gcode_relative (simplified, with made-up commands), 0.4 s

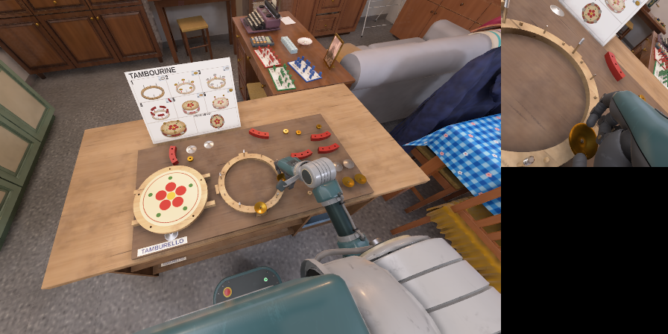R 422 -234 46, 0 0 -100, 98 18 0, 22, tips 16 21 107, 17 73 108, 6 43 67, -10 41 60, -21 41 54. Base. Camera 118 -22 680, 52 -14 -84, -27 -96 0

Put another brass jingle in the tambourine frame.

G91 G1 X0.2 Y-0.5 Z-17.0 A0.1 B0.1 C-0.5 S7.8
